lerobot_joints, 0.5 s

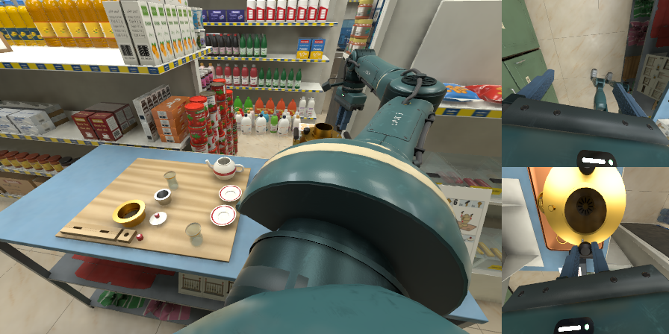R joints 68 111 -71 43 -84 95 -100, 68 -808 1076, 0 0 -100, 55 -84 0, 23. L joints -35 126 35 95 118 -84 24, 452 369 1133, 0 0 -100, 0 -100 0, 110. Torso joints 443. Base. Head -63 38. Camera 69 -77 1383, 36 -70 -62, -89 -46 0
{"right_j1.pos": 68.5, "right_j2.pos": 110.6, "right_j3.pos": -71.0, "right_j4.pos": 42.5, "right_j5.pos": -84.2, "right_j6.pos": 94.7, "right_j7.pos": -99.8, "right_grip.pos": 21, "left_j1.pos": -34.5, "left_j2.pos": 125.7, "left_j3.pos": 35.4, "left_j4.pos": 94.5, "left_j5.pos": 118.5, "left_j6.pos": -83.5, "left_j7.pos": 23.8, "left_grip.pos": 100, "t1.pos": 442.8, "forward.pos": 0.0, "left.pos": 0.0, "turn_left.pos": 0.0, "pan.pos": -62.9, "tilt.pos": 38.0}

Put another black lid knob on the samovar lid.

{"right_j1.pos": 70.0, "right_j2.pos": 111.9, "right_j3.pos": -74.0, "right_j4.pos": 45.2, "right_j5.pos": -83.1, "right_j6.pos": 93.4, "right_j7.pos": -98.6, "right_grip.pos": 12, "left_j1.pos": -34.5, "left_j2.pos": 125.7, "left_j3.pos": 35.4, "left_j4.pos": 94.5, "left_j5.pos": 118.5, "left_j6.pos": -83.5, "left_j7.pos": 23.8, "left_grip.pos": 100, "t1.pos": 442.8, "forward.pos": 0.1, "left.pos": 0.0, "turn_left.pos": 0.0, "pan.pos": -62.8, "tilt.pos": 38.0}
